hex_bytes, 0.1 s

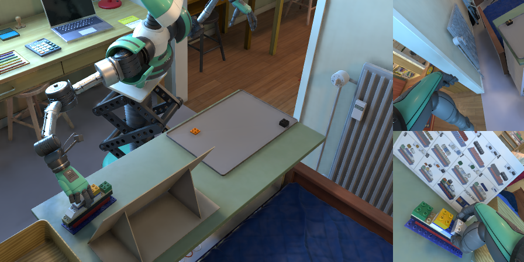R -364 1038 881, 0 100 -2, 78 -1 -62, 25, tips 14 26 124, 23 65 124, 8 65 125, -10 43 56, -22 42 51. L 245 906 1933, 0 100 0, -92 0 38, 96, tips 15 12 123, 21 -106 124, 4 -106 125, -13 -107 122, -28 -104 102. Base. Camera 1115, 1 64 77, 100 -1 0

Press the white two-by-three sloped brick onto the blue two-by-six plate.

800800800800800800E6E800800800800800800800800800800800800800800800800800800800800800000800800800800800800800800800800800800800800800800800800
